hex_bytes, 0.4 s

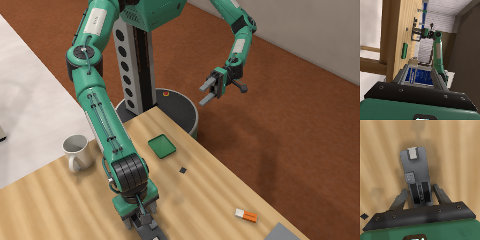R -108 761 366, 4 100 -4, -81 1 -58, 71. L 87 669 788, -65 4 -76, -3 -100 -2, 60. Camera 1573, 0 71 70, 100 0 0

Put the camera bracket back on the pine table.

7DF7EB5608008008004D2800800802800800800741
